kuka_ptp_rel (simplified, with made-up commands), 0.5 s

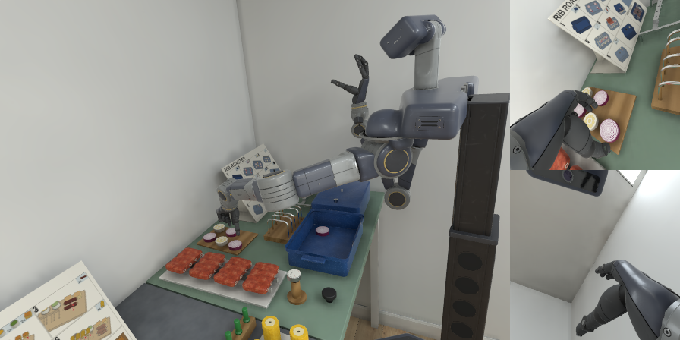R joints -35 18 24 133 -8 25 12, 334 -154 630, 66 14 74, -69 -27 67, 96, tips 15 -12 123, 21 106 124, 4 106 125, -13 107 122, -28 104 102. L joints 45 82 -104 59 107 -40 -27, 639 270 98, -1 0 -100, -85 53 1, 71, tips 15 -4 124, 24 -90 125, 6 -90 125, -10 -40 66, -21 -40 59. Torso joints 686. Base. Camera -144 1003 694, 62 -72 -33, -78 -61 -13

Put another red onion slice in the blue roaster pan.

R: PTP_REL {A1 0.14, A2 0.28, A3 -0.19, A4 0.04, A5 -0.22, A6 -0.31, A7 0.14}
L: PTP_REL {A1 -1.95, A2 -4.09, A3 1.29, A4 -6.63, A5 3.56, A6 -0.41, A7 -9.87}
L: GRIP(70.8)
SET_torso({t1 -1.0})
